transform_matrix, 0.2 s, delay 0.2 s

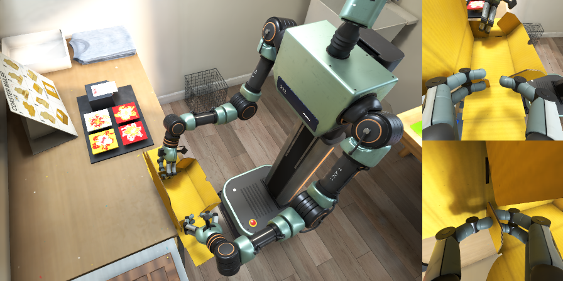R 593 -96 29, 38 38 -84, -17 92 34, 1, tips 0 -8 127, 12 9 130, -12 9 130. L 547 132 86, 4 -82 -57, -100 1 -9, 20, tips 0 19 129, 12 -18 131, -12 -18 131. Base. Camera 700 421 1028, -30 -49 -82, -90 43 7
right matrix: -0.911 -0.171 0.376 0.593 -0.016 0.925 0.381 -0.096 -0.413 0.340 -0.845 0.029; gripper: 0.001; thumb: 0.000 -0.008 0.127; index: 0.012 0.009 0.130; middle: -0.012 0.009 0.130
left matrix: -0.077 -0.996 0.044 0.547 -0.573 0.008 -0.819 0.132 0.816 -0.089 -0.571 0.086; gripper: 0.020; thumb: 0.000 0.019 0.129; index: 0.012 -0.018 0.131; middle: -0.012 -0.018 0.131
base: 0.000 0.000 0.000

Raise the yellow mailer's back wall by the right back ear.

right matrix: -0.914 -0.170 0.367 0.591 -0.017 0.923 0.384 -0.096 -0.404 0.345 -0.847 0.024; gripper: 0.000; thumb: 0.000 -0.003 0.127; index: 0.012 -0.002 0.122; middle: -0.012 0.001 0.126
left matrix: -0.088 -0.995 0.038 0.541 -0.530 0.015 -0.848 0.165 0.844 -0.095 -0.529 0.062; thumb: 0.000 0.020 0.130; middle: -0.012 -0.017 0.131
